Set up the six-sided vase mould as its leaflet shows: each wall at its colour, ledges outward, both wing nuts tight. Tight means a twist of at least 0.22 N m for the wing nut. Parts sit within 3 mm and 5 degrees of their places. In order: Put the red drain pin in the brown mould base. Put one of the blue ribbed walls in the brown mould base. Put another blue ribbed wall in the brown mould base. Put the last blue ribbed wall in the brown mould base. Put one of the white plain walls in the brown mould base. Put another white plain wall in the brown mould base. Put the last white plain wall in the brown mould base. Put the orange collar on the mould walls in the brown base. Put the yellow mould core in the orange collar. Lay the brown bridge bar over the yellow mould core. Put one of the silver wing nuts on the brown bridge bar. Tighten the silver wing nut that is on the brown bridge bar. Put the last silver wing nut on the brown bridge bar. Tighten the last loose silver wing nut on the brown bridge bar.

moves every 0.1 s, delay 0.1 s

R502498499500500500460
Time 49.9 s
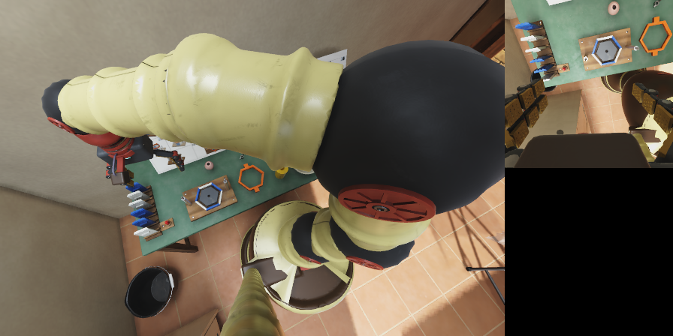C565 R432627305501600500596499527132e525525271

R498494496500498500460
R493486492500495500460
R483490483500489500500
R472504474500482500500
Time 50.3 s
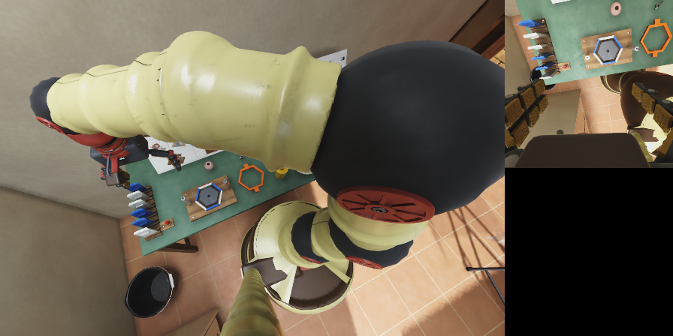C565 R428624302501600500594499533127e523525270

R467523469500475500460
R468535471500472501460
R475544477500469501460
R482548482500467501460
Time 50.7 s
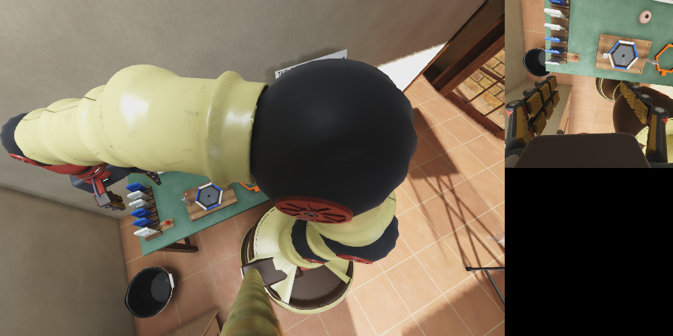C565 R416636292502600501576498566092e511528271

R487551486500466501460
R489553489499465502460
R492555491499465501460
R493556493500465501465
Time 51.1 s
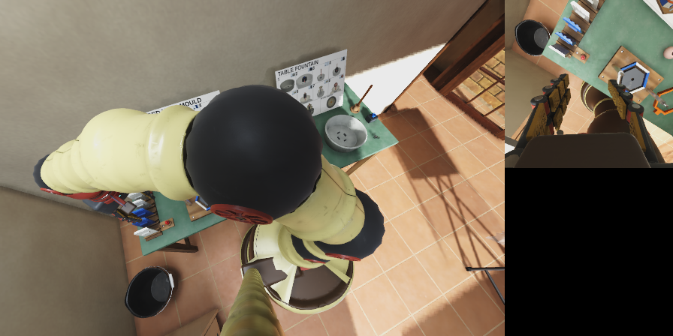C565 R411657287501600500537499593056e499534272

R495557494500465501500
R497556495500466502500
R498556497500468502500
R500556497500470501500
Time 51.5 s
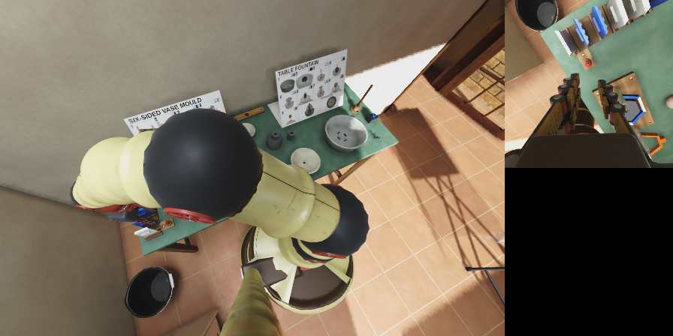C565 R409680285500600500491500600030e488543273

R500553498500474501500
R501547499500479501500
R501536500500485501500
R502526500500491501500
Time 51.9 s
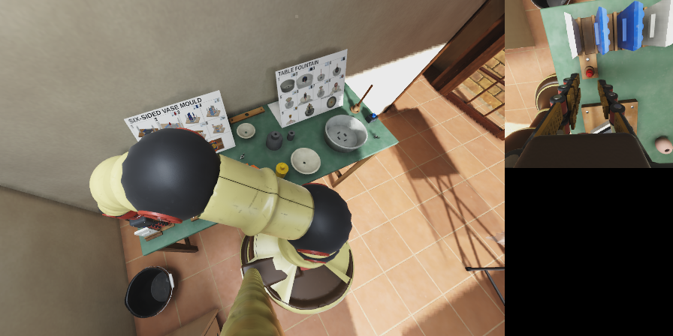C565 R409700285501600500462501592030e478552274

R501514500500496501500
R502506499
hold
hold
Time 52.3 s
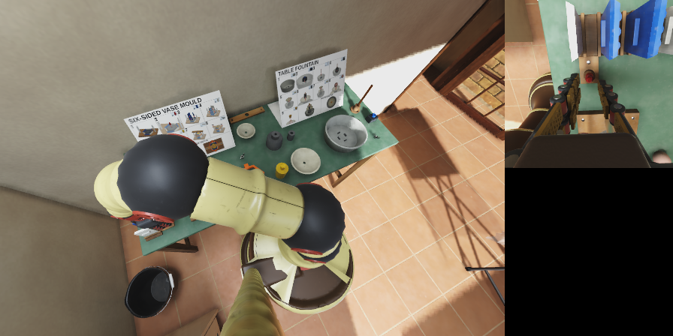C565 R408704284500600500458500591030e475554275

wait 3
R502497499
hold
R502497499
hold
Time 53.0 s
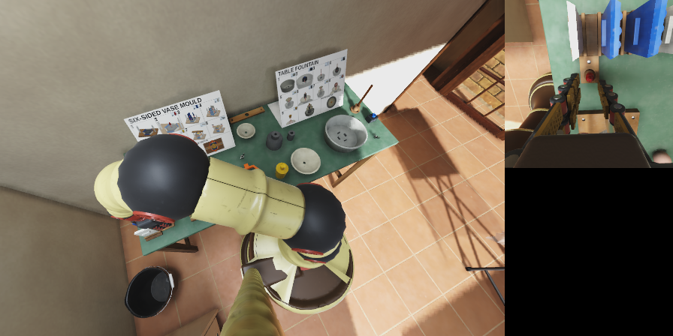C565 R409704284500600500458500591030e476554275

hold
R500509501
R499519501
R500526501
R500521500
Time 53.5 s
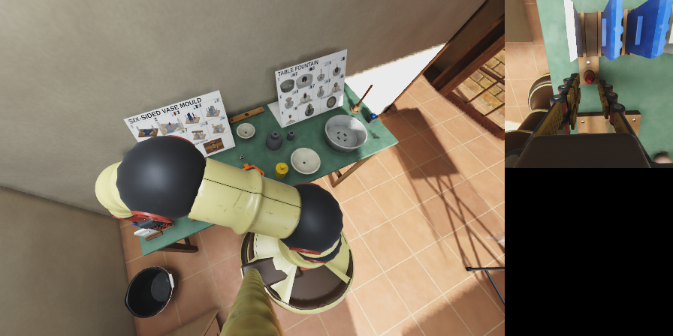C565 R408709285500600500458501591030e472558275

R502512500
R502503499
hold
R501498499501500500470
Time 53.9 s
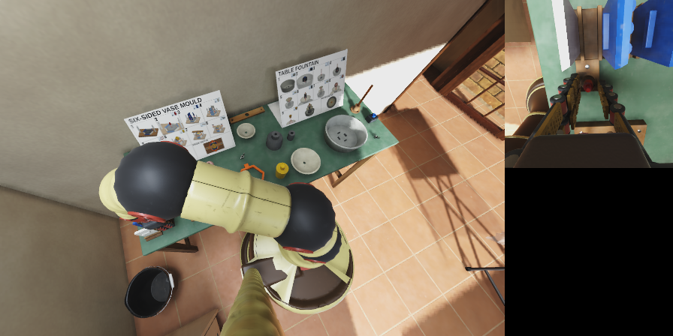C565 R408714285500600500458500591030e470560276

hold
hold
hold
hold
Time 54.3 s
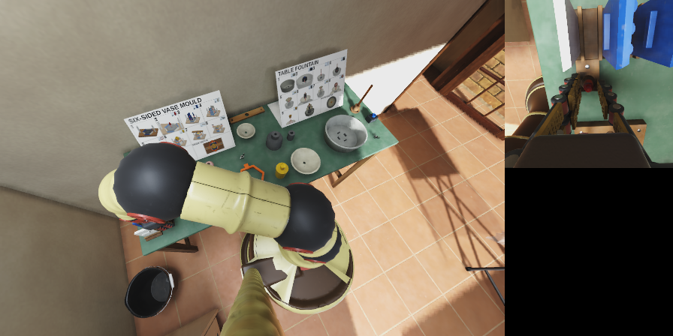C565 R408714285500600500458500591021e470560275

hold
hold
hold
hold
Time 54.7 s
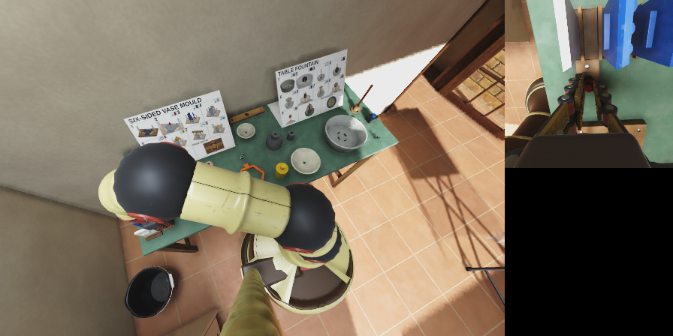C565 R408714285500600500458500591014e470560275

hold
R502486499
R505473499
R516461498
R530460497
R543465497
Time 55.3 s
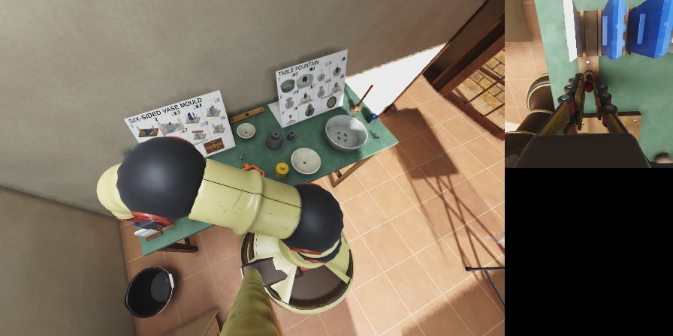C565 R411706285500600500458500591014e476554274

R551474498
R556484504
R555490513
R550495526
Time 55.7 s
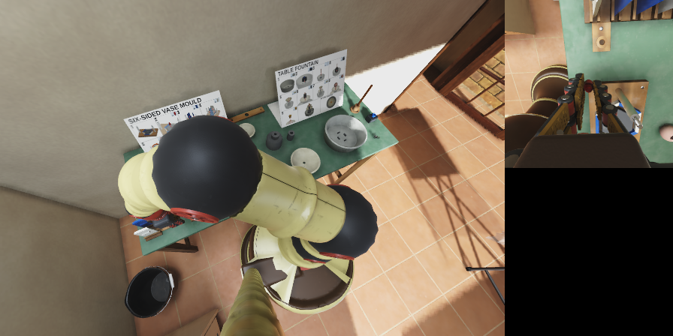C565 R431694286499600500458499591014e496541274

R544499537
R534503546501500500500
R526507551
R520515549
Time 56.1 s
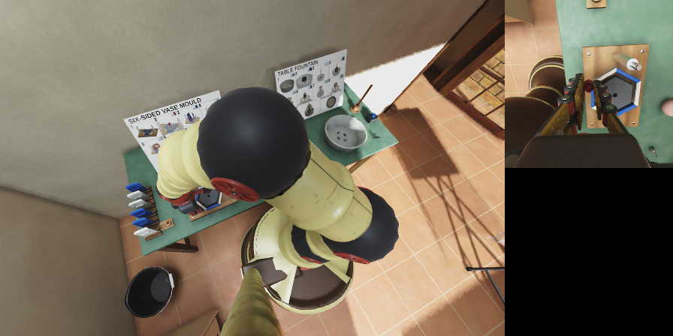C565 R446695300499600499458500591014e502539281

R515522543
R509526528
R504523514
R502514504
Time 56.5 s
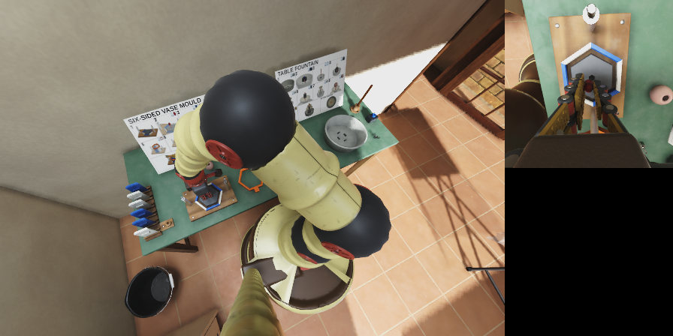C565 R451703314499600499458500591014e498545289

hold
hold
hold
hold
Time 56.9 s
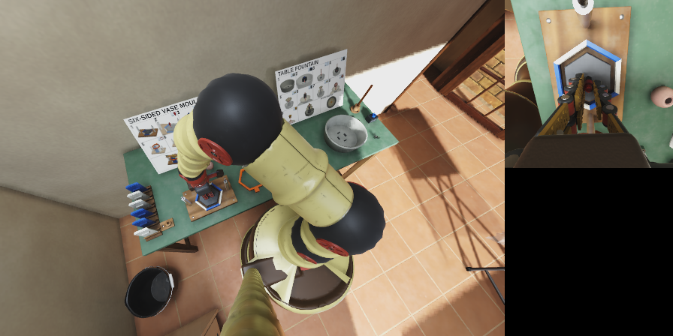C565 R451706315499600501458499591014e497546290

hold
hold
R500501498
R500503498
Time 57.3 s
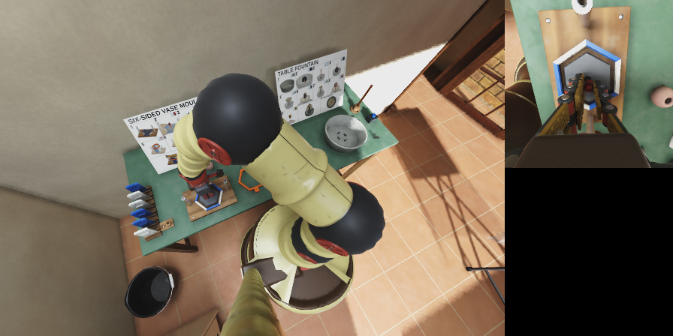C565 R451706315499600501458499591014e497546290

R500505498
R500504499
R500504499
R501504499
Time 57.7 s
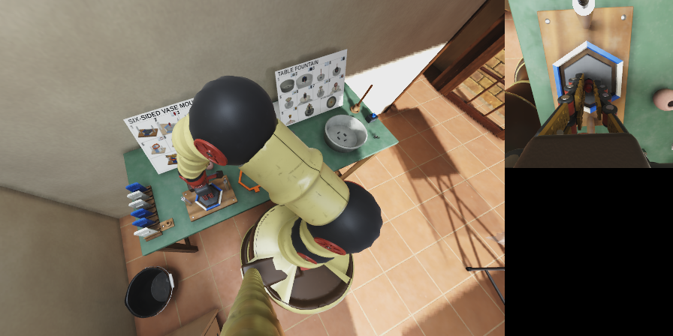C565 R451709315499600501458499591014e495547291

R501505499
R501508499
R501505499
R501501499
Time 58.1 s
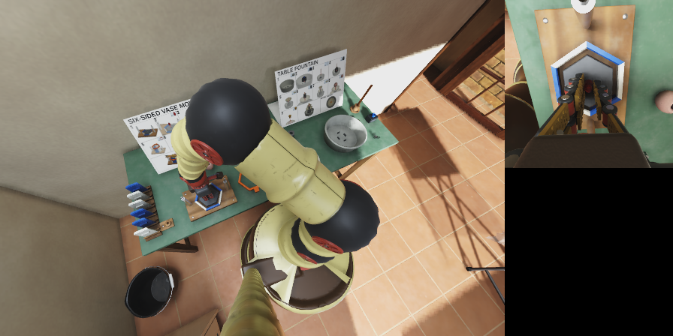C565 R450711315500600501458499591015e493549291

R501498499
hold
hold
hold
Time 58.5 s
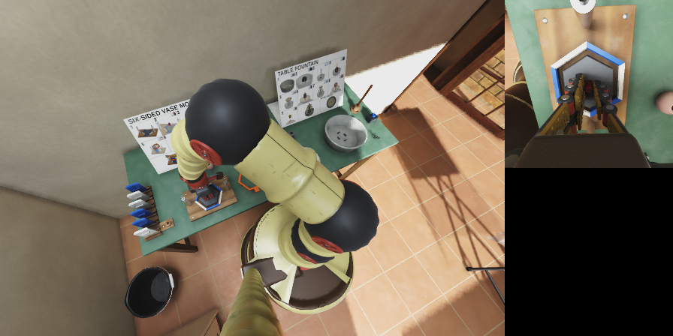C565 R451711315499600501458499591014e493549291

hold
hold
R501498499500500500514
hold
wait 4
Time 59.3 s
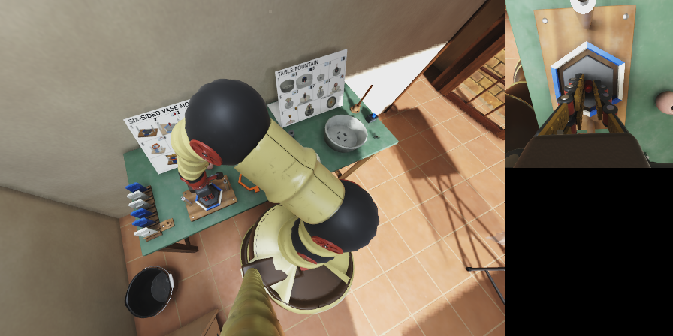C565 R451711315500600501458499591020e494548291

R502499500
hold
hold
hold
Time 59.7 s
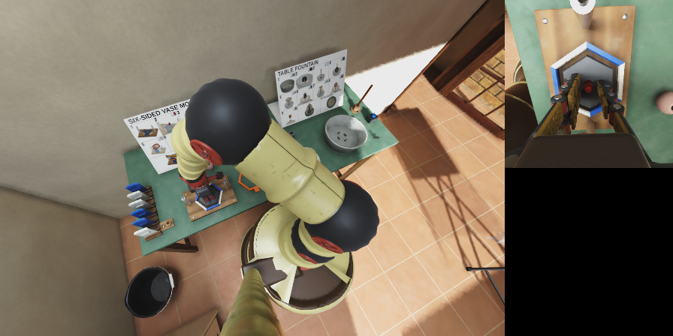C565 R451711315500600501458499591029e494548291

R502487499
R501473499501499500495
R497457498
R493449495500500500500
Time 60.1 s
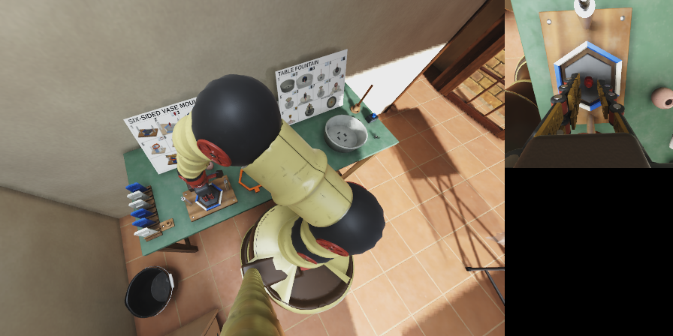C565 R451702314500600501458499591029e499543288

R484448491499500500505
R475452487
R465461482
R459469478
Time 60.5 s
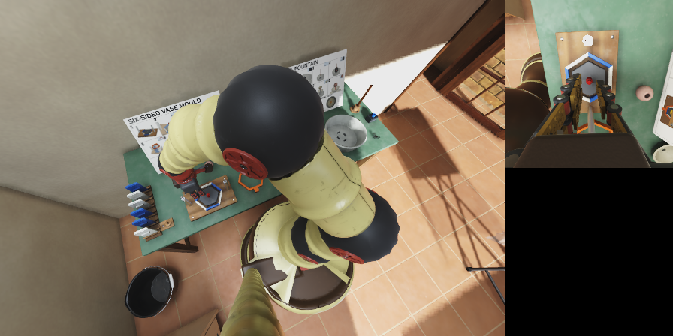C565 R441684310499600501458499591024e505536281

R454477476
R452481476
R452487475
R451490474
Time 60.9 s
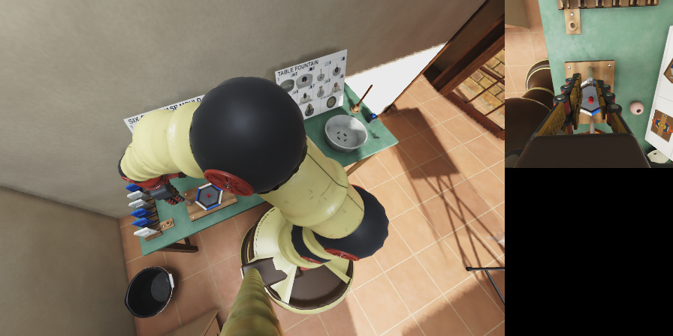C565 R423676301500600501458499591024e498538278

R451494474499500501500
R450496474
R452501475
R452505475
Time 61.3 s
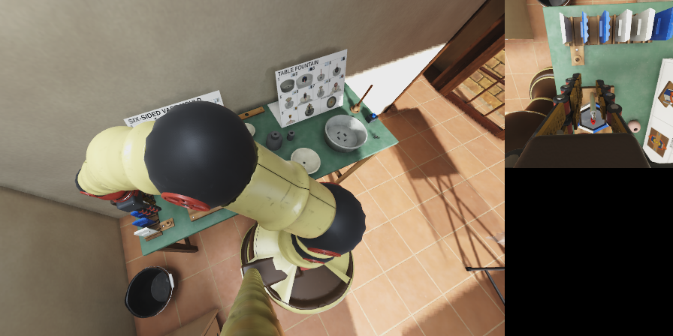C565 R403675291500600501458499591024e486543275

R458516478
R464524481499500501500
R479527488
R491522494
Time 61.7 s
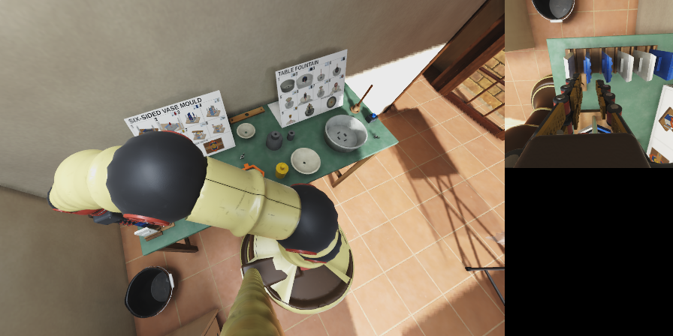C565 R389684284501600500458500591024e473553273

R500512499
R502504500
hold
hold
